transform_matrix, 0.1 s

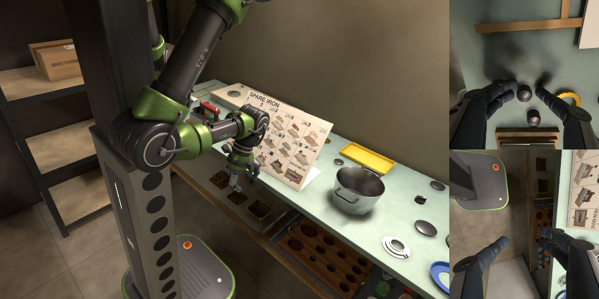R 161 -216 164, 31 1 -95, 95 4 31, 49, tips 0 -34 146, 12 32 147, -12 32 147. L 461 553 17, 1 1 -100, 100 -8 1, 31, tips 0 27 145, 12 -19 146, -12 -23 146. Base. Camera -364 -641 775, 57 58 -59, 73 -68 4
right matrix: -0.039 0.951 0.307 0.161 0.999 0.038 0.010 -0.216 -0.002 0.307 -0.952 0.164; gripper: 0.049; thumb: 0.000 -0.034 0.146; index: 0.012 0.032 0.147; middle: -0.012 0.032 0.147
left matrix: 0.082 0.997 0.009 0.461 0.997 -0.082 0.006 0.553 0.007 0.008 -1.000 0.017; gripper: 0.031; thumb: 0.000 0.027 0.145; index: 0.012 -0.019 0.146; middle: -0.012 -0.023 0.146
base: 0.000 0.000 0.000

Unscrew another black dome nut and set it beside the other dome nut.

right matrix: -0.039 0.951 0.308 0.161 0.999 0.038 0.010 -0.216 -0.002 0.308 -0.951 0.164; gripper: 0.050; index: 0.012 0.033 0.147; middle: -0.012 0.033 0.147
left matrix: 0.083 0.997 0.010 0.460 0.997 -0.083 0.007 0.553 0.008 0.009 -1.000 0.016; gripper: 0.036; thumb: 0.000 0.026 0.146; index: 0.012 -0.025 0.146; middle: -0.012 -0.030 0.146
